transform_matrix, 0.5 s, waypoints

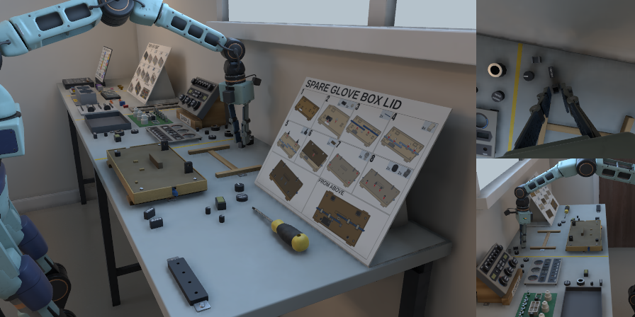R 727 4 37, 11 2 -99, 42 -91 2, 25. Base. Camera 143 -1171 422, 41 85 -33, 90 -44 -1
matrix: 0.899 0.423 0.108 0.727 0.424 -0.906 0.023 0.004 0.108 0.025 -0.994 0.037; gripper: 0.025
base: 0.000 0.000 0.000

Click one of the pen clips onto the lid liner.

matrix: 0.899 0.423 0.111 0.728 0.424 -0.906 0.023 0.003 0.111 0.026 -0.993 0.025
